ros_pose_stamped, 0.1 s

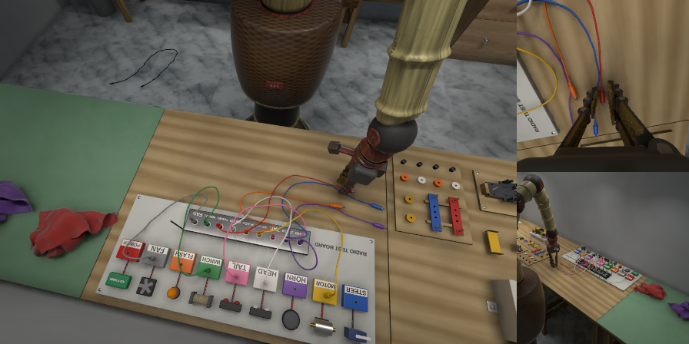R 518 264 22, 0 0 -100, -98 20 0, 20. Base. Camera 817 70 680, -41 -9 -91, -18 98 -1
pose: {position: {x: 0.5177, y: 0.2635, z: 0.0225}, orientation: {x: 0.633, y: -0.774, z: 0.001, w: 0.002}}
gripper: {position: 0.0195}
base: {forward: 0.0000, left: 0.0000, turn_left: 0.000}

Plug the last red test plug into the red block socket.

pose: {position: {x: 0.5160, y: 0.2625, z: 0.0178}, orientation: {x: 0.633, y: -0.774, z: 0.001, w: 0.002}}
gripper: {position: 0.0196}
